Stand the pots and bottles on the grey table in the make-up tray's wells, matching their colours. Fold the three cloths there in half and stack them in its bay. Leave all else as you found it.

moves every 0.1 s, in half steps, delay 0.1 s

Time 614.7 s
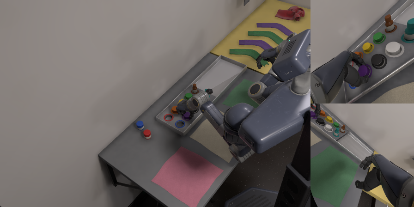C547 R622810590500600500422500562046t515516624i524577625m507577625r490540566l478539559e600797530 L511844547500600500568500427031t515479624i524432625m506432625r490458556l478458551e569824469

Lt500501500i500499500m500499500r500501500
Lt500502500i500498500m500498500r500501500
Lt500503500i500496500m500497500
Lt500504500i500496500m500496500
Lt500508500i500490500m500489500r500500503l500500503
Lt500505500m500491500r500501504l500501503
Lr500501507l501502506
Ll500501503
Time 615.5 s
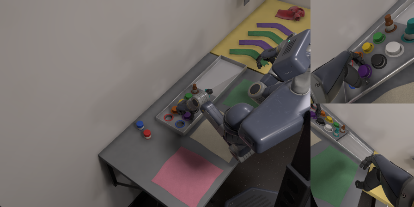C547 R622810590500600500422500562046t515516624i524577625m507577625r490540566l478539559e600797530 L511844547500600500568500427050t515487625i524422625m506421626r490459559l478459553e569824469

Lr500500504l500500503
Ll500500502
Lr500500502
hold
Ll500500501
hold
L502492500l500501501
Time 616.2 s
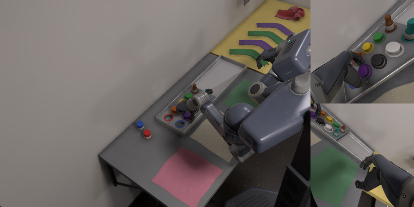C547 R622810590500600500422500562046t515516624i524577625m507577625r490540566l478539559e600797530 L511844547500600500568500427052t515487625i524420625m506419626r490460566l478460559e569824469

L502484500502500500500
L500476498
L499472496
L497466497
L492458494t500502500i500497500m500497500
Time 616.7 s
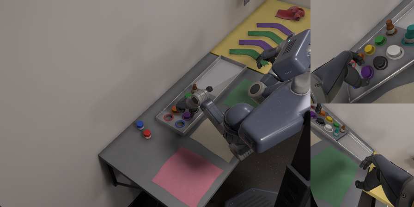C547 R622810590500600500422500562046t515516624i524577625m507577625r490540566l478539559e600797530 L511839547500600501568500427052t515487625i524420625m506419626r490460566l478461559e569823471

L476458487500498500500
L458464479500496500500t500502500e494484534
L439478470500492500500e487486532
L427492464500490500500e480490526
L418498460500490500500e471490524
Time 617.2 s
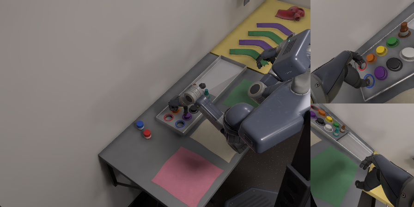C547 R622810590500600500422500562046t515516624i524577625m507577625r490540566l478539559e600797530 L499830542500600500572500430057t515489625i524417625m506417626r490460566l478461559e567820479

L413500458500490500500e465488525
L411500458500490500500e463486526
L414498459500490502500e459484527
L418498458500490502500
L423498461500490500500
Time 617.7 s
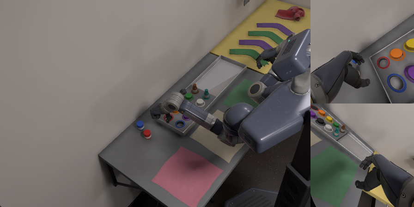C547 R622810590500600500422500562046t515516624i524577625m507577625r490540566l478539559e600797530 L476830531500600500578500437057t515489625i524417625m506417626r490460566l478461559e557816486

L430498466500492500500
L439502470500494502500
L453510475500496502500
L465518482
L481522488
